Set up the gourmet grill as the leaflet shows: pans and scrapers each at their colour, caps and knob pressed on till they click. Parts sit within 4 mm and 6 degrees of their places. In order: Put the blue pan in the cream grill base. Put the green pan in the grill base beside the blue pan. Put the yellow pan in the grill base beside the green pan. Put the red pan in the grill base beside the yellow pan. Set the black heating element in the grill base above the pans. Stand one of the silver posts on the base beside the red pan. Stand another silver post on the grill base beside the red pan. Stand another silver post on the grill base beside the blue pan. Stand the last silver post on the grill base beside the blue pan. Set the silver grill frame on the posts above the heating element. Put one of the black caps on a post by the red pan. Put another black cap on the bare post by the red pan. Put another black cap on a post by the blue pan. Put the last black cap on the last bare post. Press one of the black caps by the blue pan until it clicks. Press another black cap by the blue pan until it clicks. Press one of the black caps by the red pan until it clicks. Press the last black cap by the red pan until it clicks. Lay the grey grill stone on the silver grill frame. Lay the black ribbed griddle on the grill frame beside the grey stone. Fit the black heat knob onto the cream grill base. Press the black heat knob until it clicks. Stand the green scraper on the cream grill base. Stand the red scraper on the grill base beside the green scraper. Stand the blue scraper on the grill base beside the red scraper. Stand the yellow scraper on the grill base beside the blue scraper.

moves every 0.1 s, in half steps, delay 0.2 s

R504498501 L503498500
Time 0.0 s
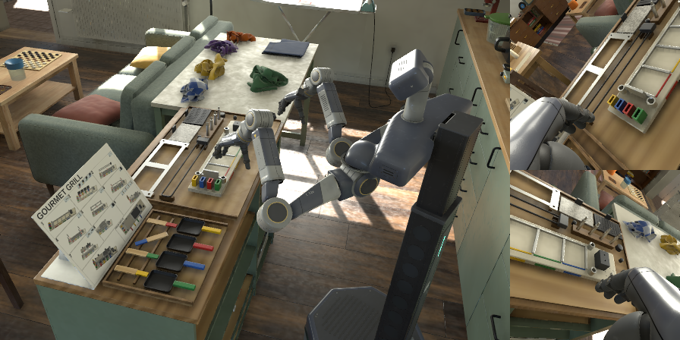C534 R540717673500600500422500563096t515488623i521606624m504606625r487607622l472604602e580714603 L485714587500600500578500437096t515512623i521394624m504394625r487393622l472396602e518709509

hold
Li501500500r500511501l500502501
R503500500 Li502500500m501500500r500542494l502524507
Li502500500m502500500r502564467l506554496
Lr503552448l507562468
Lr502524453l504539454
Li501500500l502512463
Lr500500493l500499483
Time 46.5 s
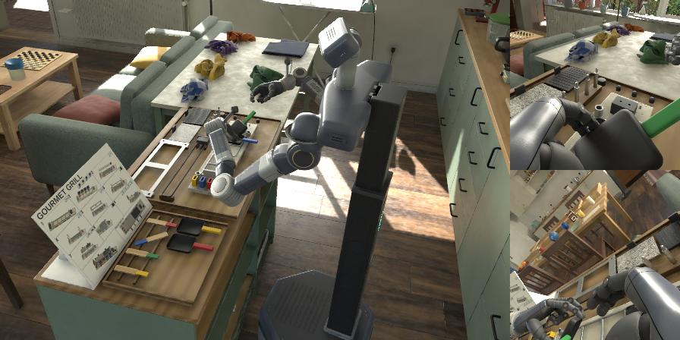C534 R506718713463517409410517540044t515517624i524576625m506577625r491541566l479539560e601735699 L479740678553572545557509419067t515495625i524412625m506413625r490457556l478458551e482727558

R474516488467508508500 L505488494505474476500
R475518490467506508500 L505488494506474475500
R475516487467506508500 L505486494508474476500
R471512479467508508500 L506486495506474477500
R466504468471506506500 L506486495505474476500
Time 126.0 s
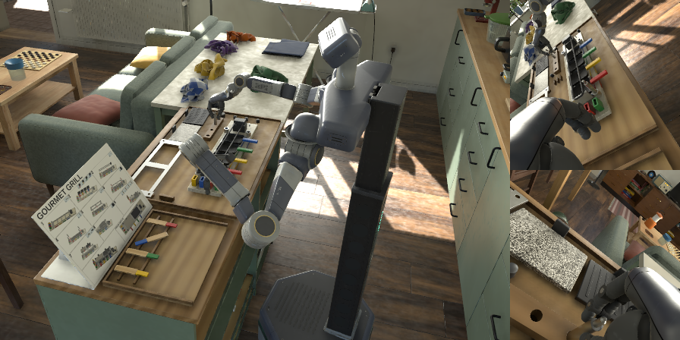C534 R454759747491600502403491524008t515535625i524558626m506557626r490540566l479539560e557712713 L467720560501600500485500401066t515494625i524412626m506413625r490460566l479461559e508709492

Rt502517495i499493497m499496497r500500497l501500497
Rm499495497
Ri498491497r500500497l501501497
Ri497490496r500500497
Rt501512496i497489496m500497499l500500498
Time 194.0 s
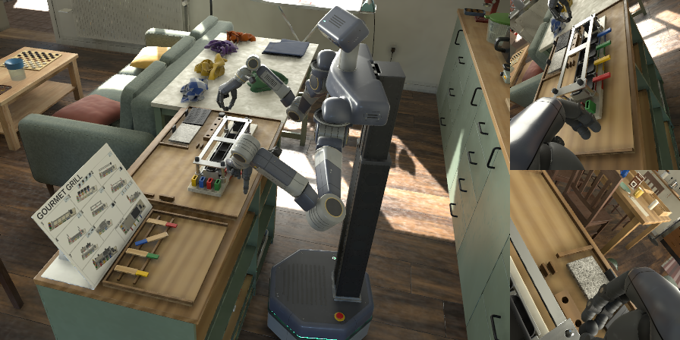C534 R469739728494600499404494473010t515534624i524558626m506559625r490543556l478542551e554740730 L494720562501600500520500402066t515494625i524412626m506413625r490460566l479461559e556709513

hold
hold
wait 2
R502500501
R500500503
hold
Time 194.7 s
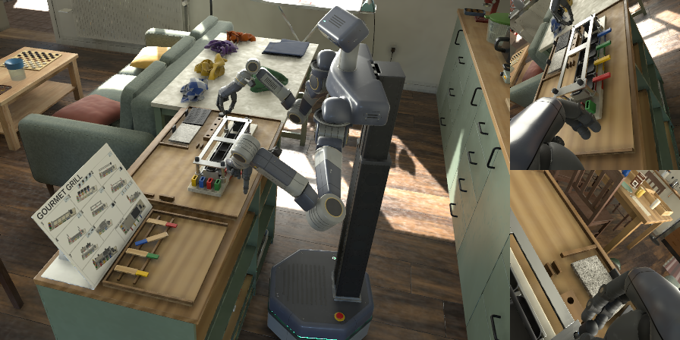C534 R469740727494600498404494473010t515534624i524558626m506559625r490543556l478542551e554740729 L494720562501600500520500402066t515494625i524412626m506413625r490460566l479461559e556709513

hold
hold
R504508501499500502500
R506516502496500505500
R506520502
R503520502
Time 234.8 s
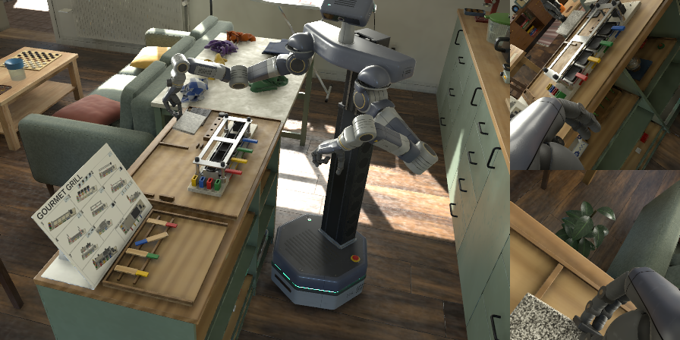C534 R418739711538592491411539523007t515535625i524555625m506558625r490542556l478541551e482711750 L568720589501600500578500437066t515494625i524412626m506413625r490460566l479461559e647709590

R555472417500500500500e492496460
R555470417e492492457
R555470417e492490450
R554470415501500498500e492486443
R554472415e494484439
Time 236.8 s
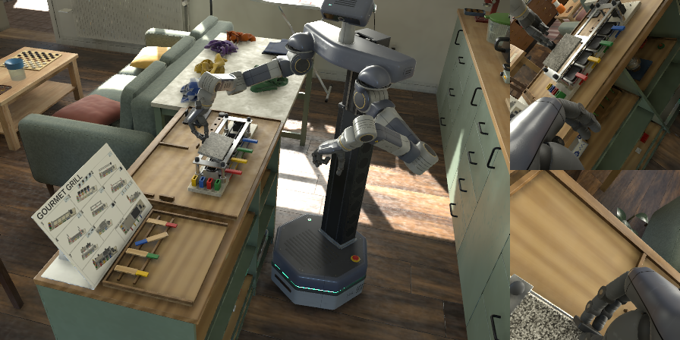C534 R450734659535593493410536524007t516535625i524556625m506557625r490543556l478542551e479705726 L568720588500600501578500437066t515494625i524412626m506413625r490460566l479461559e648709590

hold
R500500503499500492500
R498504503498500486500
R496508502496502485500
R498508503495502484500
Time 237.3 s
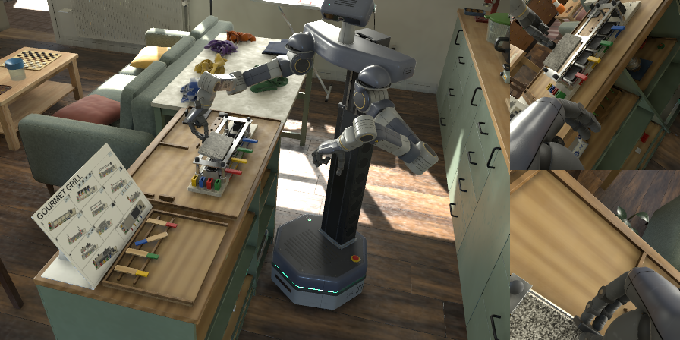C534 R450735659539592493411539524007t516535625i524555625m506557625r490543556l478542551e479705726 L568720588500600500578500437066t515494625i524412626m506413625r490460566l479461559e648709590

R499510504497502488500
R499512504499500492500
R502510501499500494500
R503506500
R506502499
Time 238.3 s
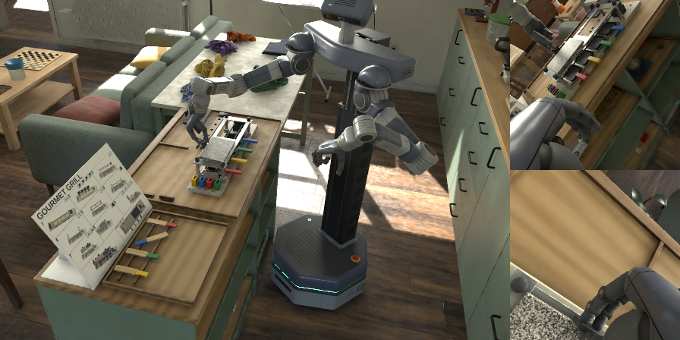C534 R450740659548587490416549524007t515535625i524555625m506558625r490543556l478542551e480708725 L568720588500600500578500437066t515494625i524412626m506413625r490460566l479461559e648709590

R498502506
R498502506496500495500
hold
hold
hold
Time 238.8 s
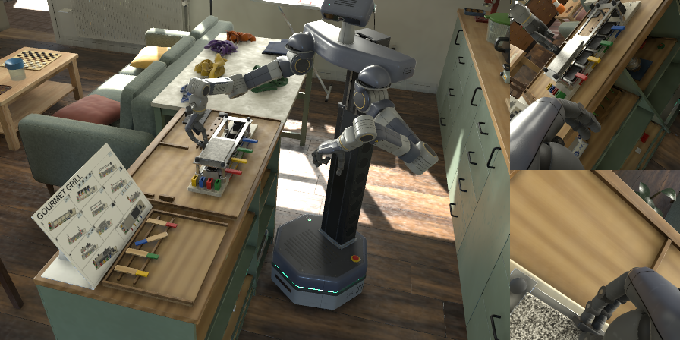C534 R450742659552584487419554522007t516535625i524556625m507557625r490543556l478542551e480709726 L568720588500600500578500437066t515494625i524412626m506413625r490460566l479461559e648709590

R502502501500500500500t501515495i498494498m499495498
Rt500501500i500500501m500500501
R502500504t500499500i500502500m500502500
Rt500498499i500503499m501504500
Rt500497499i500504499m500505500
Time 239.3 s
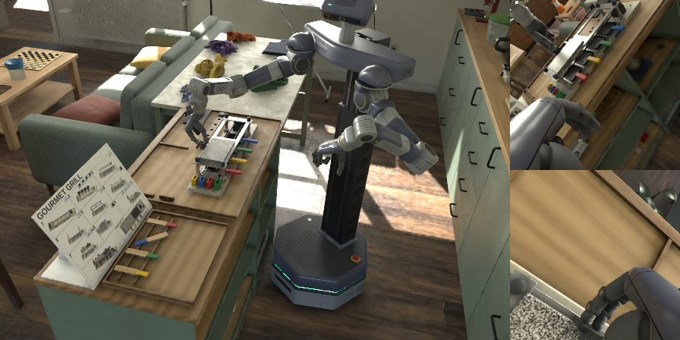C534 R450742659551585487418553522009t516533625i524556626m507557625r490543556l478542551e480709726 L568720589500600500578500437066t515494625i524412626m506413625r490460566l479461559e647709590

Rt500494499i500509499m500508500r500499502l500499501
Rt500489499i500513500m500511500r500498504l501498505
R502498501t499492500m500509500r500499503l501499503
Rr500499506l501498505
Rl501499504
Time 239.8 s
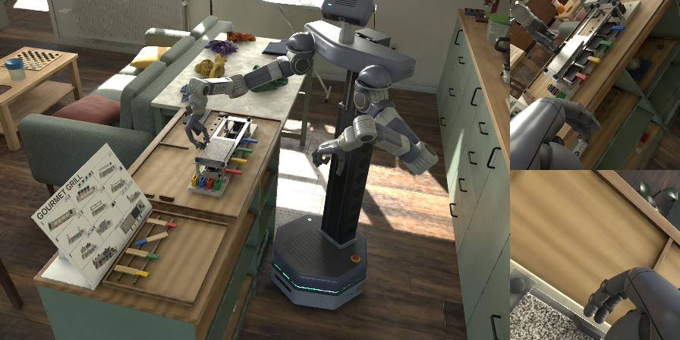C534 R450742659552584487419554522032t516523624i524570625m507570625r490541559l478540555e480709726 L568720589500600500578500437066t515494625i524412626m506413625r490460566l479461559e647709590

Rm499500500r500499505
R500498503r500500502
R500486503t500501500r500500502l500500501
R500464503l500500501
R499450514e488472506
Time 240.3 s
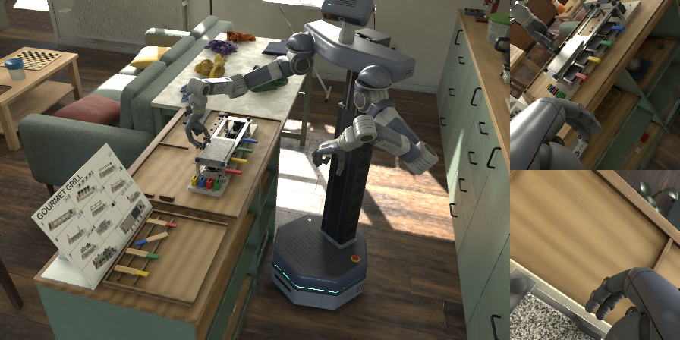C534 R450741659552584487419554522035t515522624i524571625m506571625r490540565l479539559e480708726 L568720588500600500578500437066t515494625i524412626m506413625r490460566l479461559e647709590

R490448537499498502500e483464530
R482466563500498503500e485466558
R475496586500498503500e489468583
R473516596500498503500e500484592
R472520601500498503500e510502581
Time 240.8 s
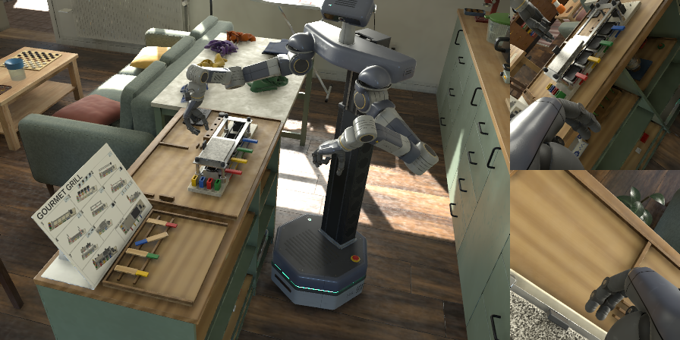C534 R446732671551585488417552521034t515522624i524571625m506571625r490540566l478539559e477700738 L568720588500600501578500437066t515494625i524412626m506413625r490460566l479461559e647709590

R473520599500498503500e516512571
R473518596500498503500e519512566
R473518596500498503500
R473520596501498506500
R473520596
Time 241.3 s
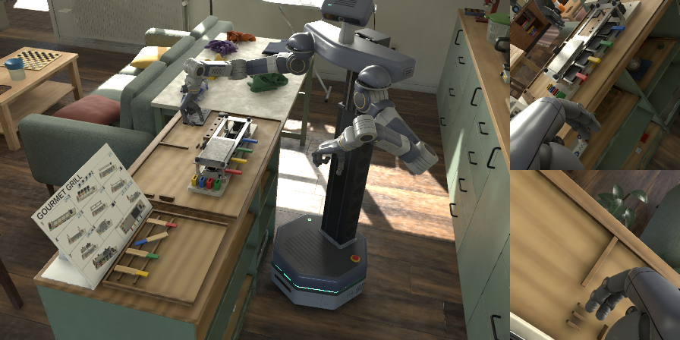C534 R438738698549587489416550520034t515522624i524571625m506571625r490541566l478539559e482703759 L568720589500600500578500437066t515494625i524412626m506413625r490460566l479461559e647709590

R473518596500498503500e525506550
R473518596502498504500e525500548
R473518596502498504500
R473518596499498504500
R473518596499498504500
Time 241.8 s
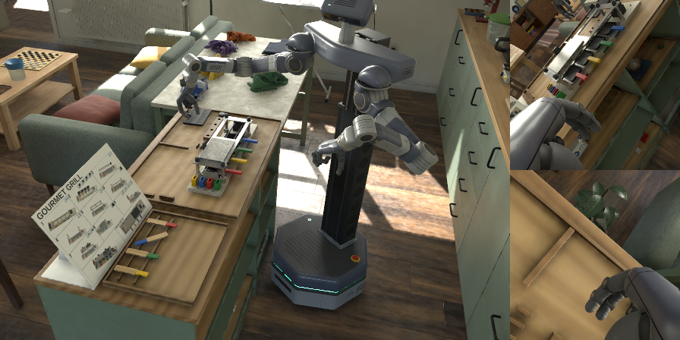C534 R430743725546589491413547518034t515522624i524571625m506571625r490541566l478539559e489705773 L568720589500600500578500437066t515494625i524412626m506413625r490460566l479461559e647709590

R474518594502498504500e521498530
R474518594502498504500e516500522
R473518596501498506500
R473520596
R477520594502498504500
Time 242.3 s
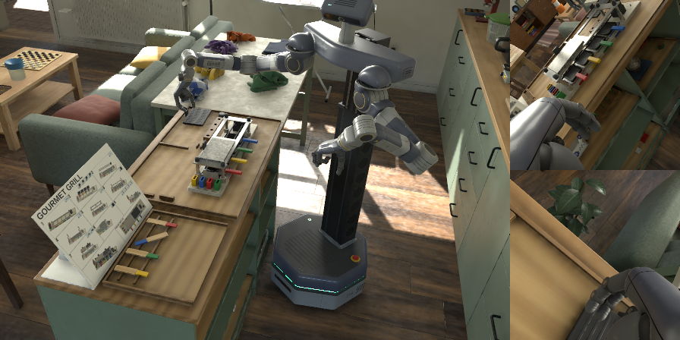C534 R421749752542590492411543517034t515522624i524571625m506571625r490541566l478539559e495706780 L568720589500600500578500437066t515494625i524412626m506413625r490460566l479461559e647709590

R476518588
R480522572500500503500
R490530542500500503500
R497528518
hold
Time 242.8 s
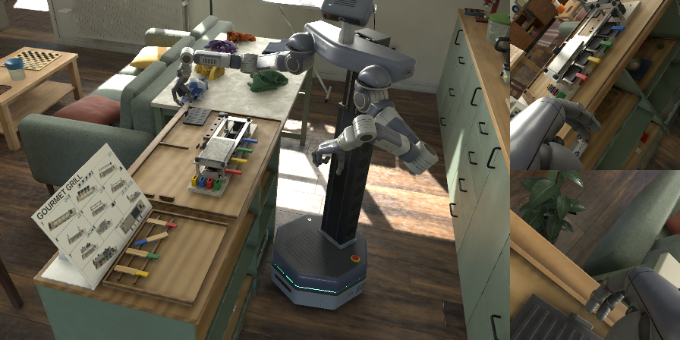C534 R415756772541591492410541516034t515522624i524571625m506571625r490541566l478539559e495705781 L568720589500600500578500437066t515494625i524412626m506413625r490460566l479461559e647709590

hold
hold
hold
hold
hold
R502500497
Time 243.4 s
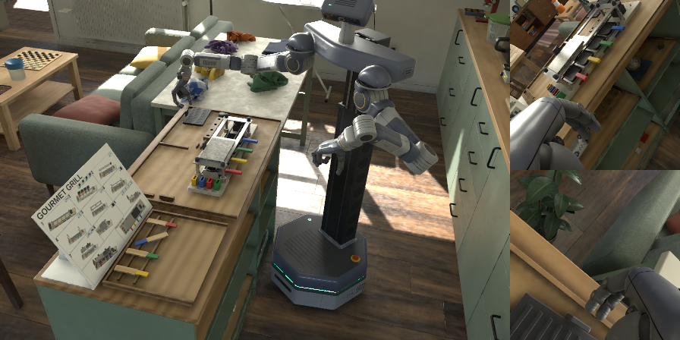C534 R415758773540591493410541516034t515522624i524571625m506571625r490541566l478539559e495706781 L568720589500600500578500437066t515494625i524412626m506413625r490460566l479461559e647709590

hold
hold
hold
R503516500t500505500i500496500m500495500
R503534500499500502500
R503538500i500496500m500495500
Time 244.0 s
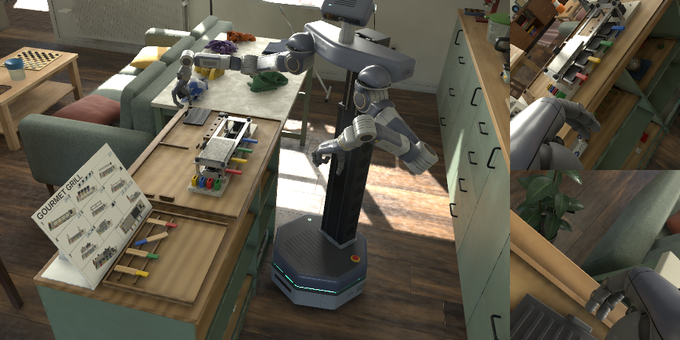C534 R415758773540591493410541516034t515523624i524571625m506571625r490541566l478539559e496707780 L568720589500600500578500437066t515494625i524412626m506413625r490460566l479461559e647709590

R503532500t499500500i499500500m501500500e504508498
R503518500t500506499i499497500m500497499r500500499l501500499
Rt500502500m500499500r500500501l501500500
Rt501507498i500497499m500496499r500500499
Rt500499500i501499500m500500501r500500501
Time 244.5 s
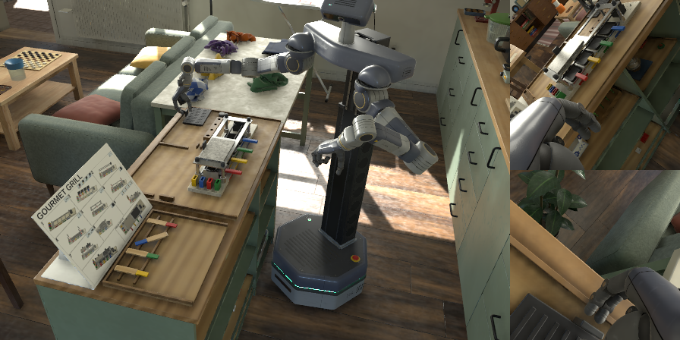C534 R415766772540591492410541516022t515529624i523567625m506566625r490541565l479539559e496709780 L568720589500600500578500437066t515494625i524412626m506413625r490460566l479461559e647709590

Rt500505499i500498500m500498500r500500499l500500499
Rt499500501i500498501m500496501r500500501l500500501
Ri500496500
Rt500501501i500496500m500495500l500500501
Rt500503501i500495500m500494500
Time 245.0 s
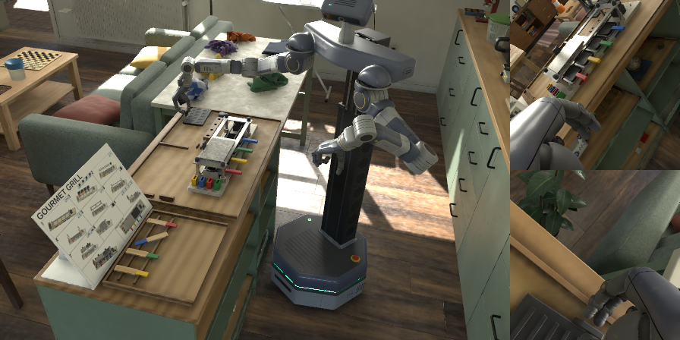C534 R415766772540591492410541516014t515532624i524563625m506561626r490540566l479539560e496709780 L568720589500600500578500437066t515494625i524412626m506413625r490460566l479461559e647709590

Rt500504500i500496500
Rt500504500i500495500m500500499
Rt500501500i500495500m500501499
Rt500502499i500499500m500497499
Rt501512496i499495498m499492498r500500498l500500498
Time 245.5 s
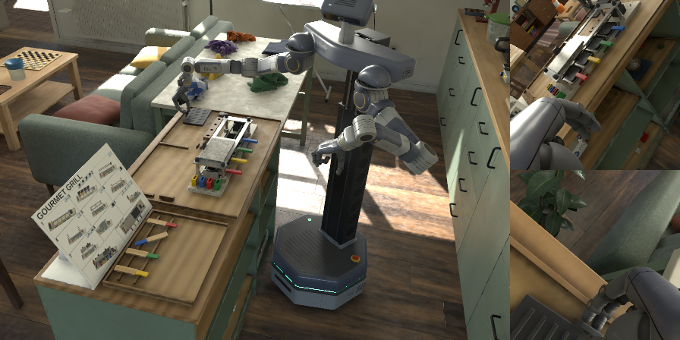C534 R415766772540591492410540516008t515534625i524557626m506558625r490540566l479539560e496709780 L568720589500600500578500437066t515494625i524412626m506413625r490460566l479461559e647709590

Rt502522492i498491496m499488496r500500497l501500497
Rt503527489i497488495m499488494
Ri498490495m499488494r500500497l501501497
Ri498490496m499487494r500500497
Rl500500498
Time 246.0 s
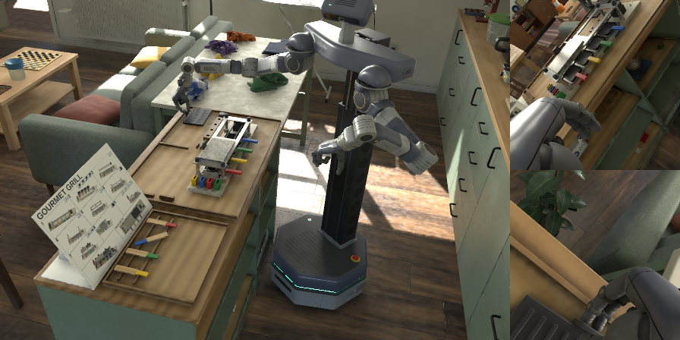C534 R415766772540592492410540516005t515536624i523555625m506556625r490540563l479539557e496709780 L568720589500600500578500437066t515494625i524412626m506413625r490460566l479461559e647709590

Rr500500497l500500498
hold
R502496501m500487493r500501497l500501498
R502478501
R503454500r500501498l500501498
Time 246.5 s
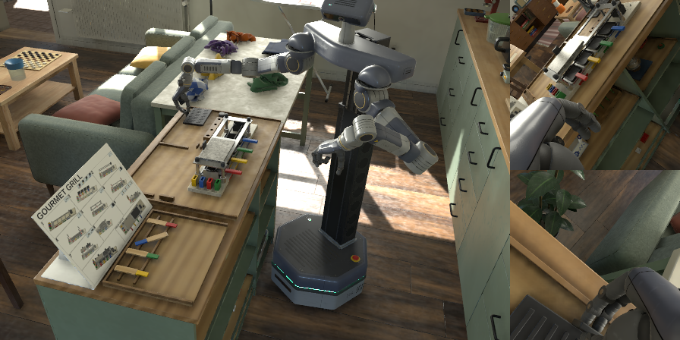C534 R415766772539592492410540516005t515535624i523555625m506555626r490541559l479540554e497709780 L568720589500600500578500437066t515494625i524412626m506413625r490460566l479461559e647709590

R503428500
R503412500500502497500i498491496r500501498l500501498
R507408493
R514412481e493460510
R529426464
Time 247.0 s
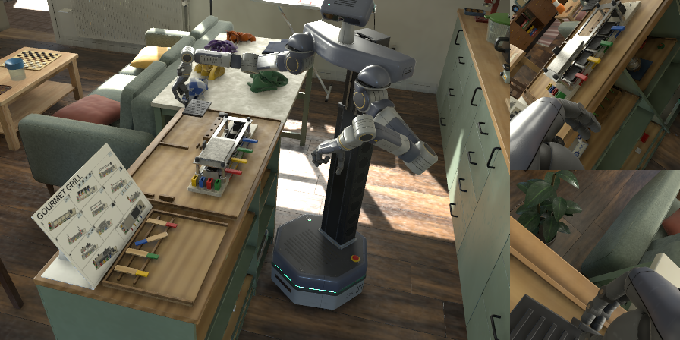C534 R415748772539592492410540517005t516535625i523554624m508556626r490542556l478542551e496703782 L568720589500600500578500437066t515494625i524412626m506413625r490460566l479461559e647709590

R541438446
R552456431498502499500
R556468422t502527489i499492497r499501500
R557474421498502499500e506510502
R559476419498502499500e502512497
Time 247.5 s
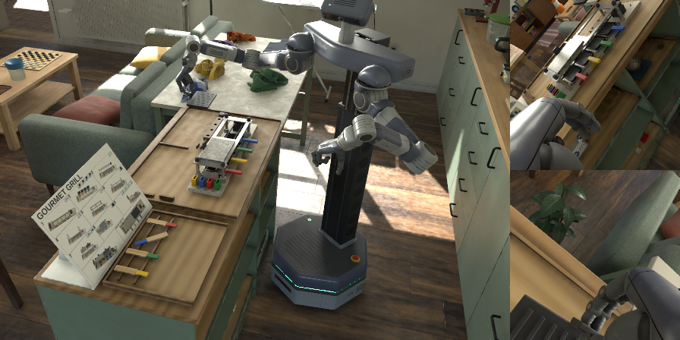C534 R426734756539592492410539518005t516535625i523554624m508556626r490542556l478542551e498702786 L568720589500600500578500437066t515494625i524412626m506413625r490460566l479461559e647709590

R559478419498502499500e496508492
R557476418497502500500i498493497m497485492e492494494
R557476418499502502500e490470503
R557474421e485444507
R557474421498502499500e480428503
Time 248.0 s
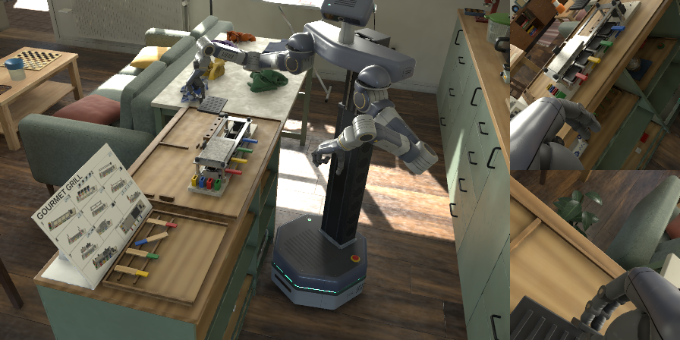C534 R442729734536593491409537519005t515535625i524555624m506556625r490543556l478542551e498701786 L568720589501600500578500437066t515494625i524412626m506413625r490460566l479461559e647709590

R557476421e478422496
R557478421497502500500e475438484
R553486423497502500500e472452475
R545512434498502499500e474468474
R535538451498502499500e480494473
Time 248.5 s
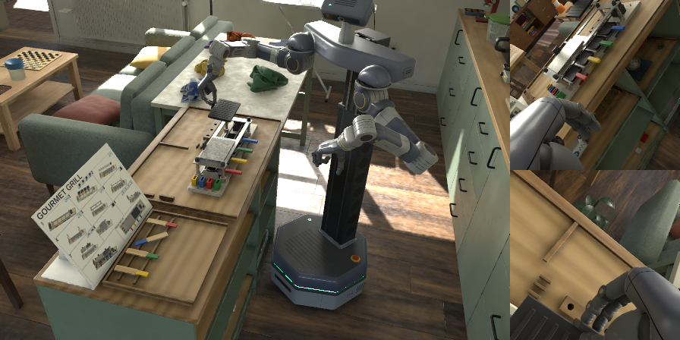C534 R457724712534593490409536520005t515535625i524555624m505556625r490543556l478542551e492684784 L568720589500600500578500437066t515494625i524412626m506413625r490460566l479461559e647709590

R520546472e489514485
R509540491
R502522501
R500502503
hold
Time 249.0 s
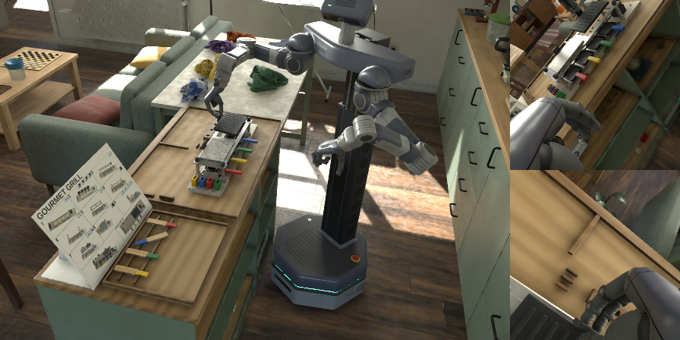C534 R462734705534593489409536521005t515535625i524555624m505556625r490543556l478542551e490686781 L568720589500600500578500437066t515494625i524412626m506413625r490460566l479461559e647709590

hold
R500506500497498493500
R497518500494498491500
R499520502494498491500
R500514503
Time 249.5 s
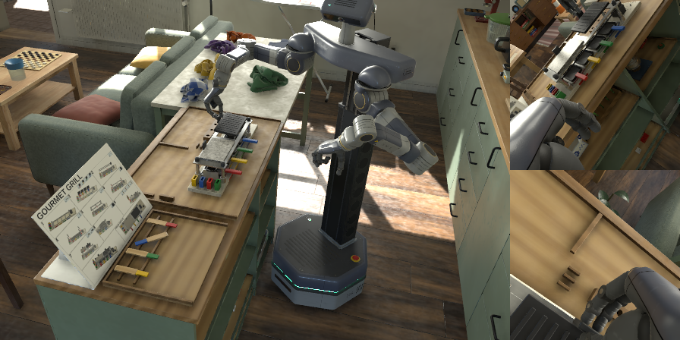C534 R462736704536592488410538520005t515535625i524555624m505556625r490543556l478542551e490687781 L568720589500600500578500437066t515494625i524412626m506413625r490460566l479461559e647709590

R503508502
R506504502
R508500503
R508498503500500497500
R503500502499500494500
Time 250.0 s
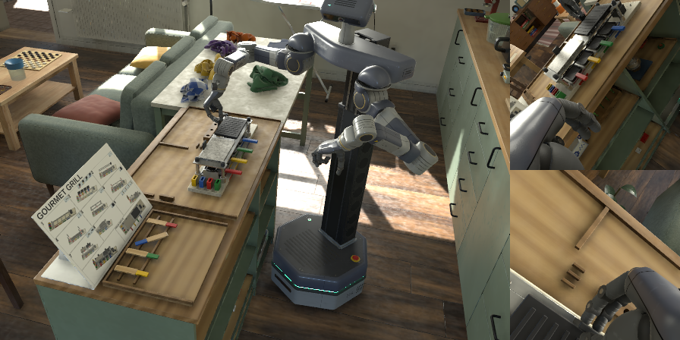C534 R462740705539591487411541519005t515535625i524555624m505556625r490543556l478542551e491690782 L568720589500600500578500437066t515494625i524412626m506413625r490460566l479461559e647709590

R502502501500500493500
R499504502500500493500
R499504502500500493500
R500502500500500493500
R498502499502500494500
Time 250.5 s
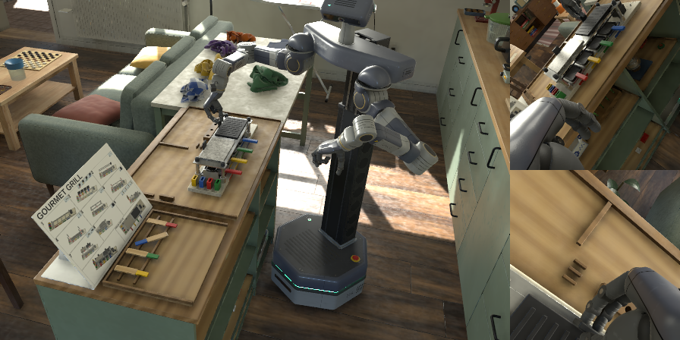C534 R462741705542590487412544519005t515535625i524555624m505556625r490543556l478542551e491691781 L568720589500600500578500437066t515494625i524412626m506413625r490460566l479461559e647709590

hold
hold
R502502501500500500500t501521492i499495498m500489494
Rt500507498i499498499m500496498
R502500501t500499500i500501500m500501500
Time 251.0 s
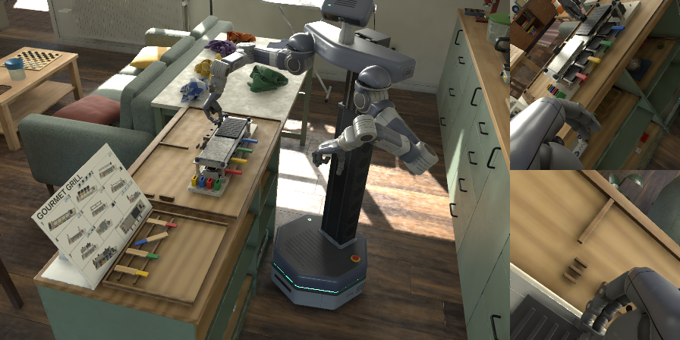C534 R462742705544589488413546519005t515535625i524554624m505555625r490543556l478542551e490691780 L568720589500600500578500437066t515494625i524412626m506413625r490460566l479461559e647709590

Rt500499499i500503500m500503500
Rt500498499i501504500m500504500
Rt500497499i500505500m500505500
Rt500489500i500513501m500512501r500499502l500498504
Rt501485500i500517501m500517500r500498506l500499503
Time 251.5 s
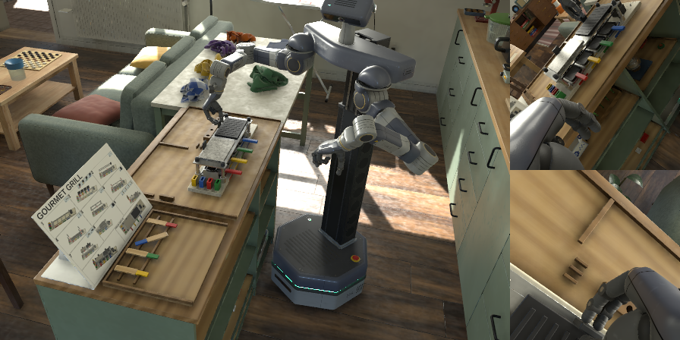C534 R462742705545589488413546519012t514531624i524558624m506559625r490543556l478542551e490691780 L568720589500600500578500437066t515494625i524412626m506413625r490460566l479461559e647709590

Rt501489500m500514500r500499504l501498506
hold
Rm501502500r500500502l500500503
Rl500500502
Rr500500502
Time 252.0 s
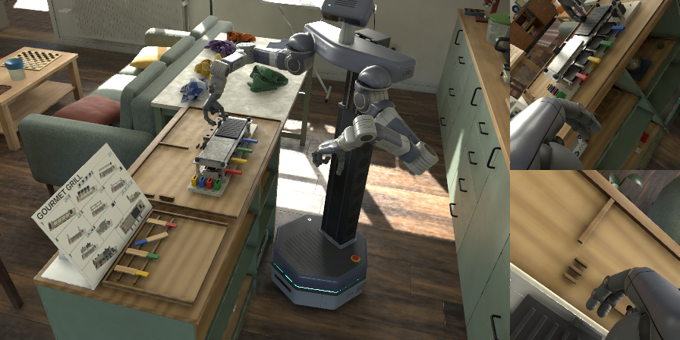C534 R462742705545589488413546519043t515518624i524575625m506576625r490541561l478539557e490691780 L568720589500600500578500437066t515494625i524412626m506413625r490460566l479461559e647709590

Rr500500502
R502494501r500500502l501500501
R502474501r500500502l501500501e497480500
R498454503
R478450514501494506500r500499501
R455462524505488511500r500499501
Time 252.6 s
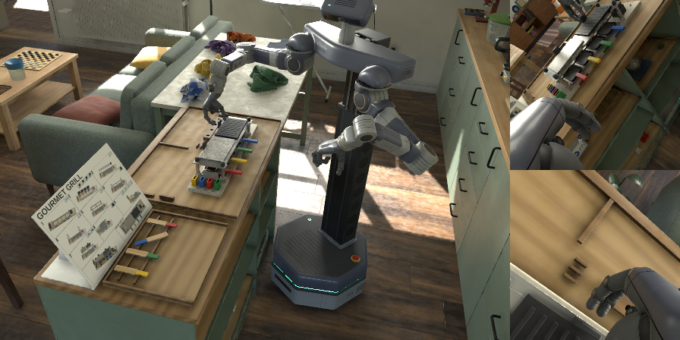C534 R462738705545589488413546519043t515518624i524575625m507576625r490541565l479539559e490688780 L568720589500600500578500437066t515494625i524412626m506413625r490460566l479461559e647709590

R431490534509482514500
R416516541511480515500e498490499
R414526544512478518500e500496500
R414528544510478520500e502506501
R414528544510478520500e502510501
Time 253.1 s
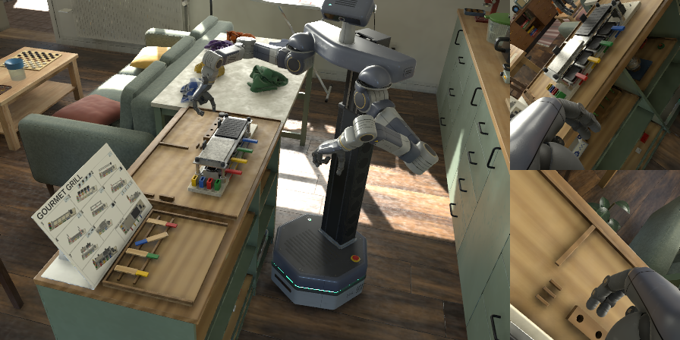C534 R444735713535594500407535509043t515518624i524575625m507576625r490540566l479539559e490684780 L568720589500600500578500437066t515494625i524412626m506413625r490460566l479461559e647709590

R416528545510478520500e498510496
R415528542510478520500e498510496
R415530542510478520500e494514491
R414530544512478521500e496516492
R414528544512478521500e494518488
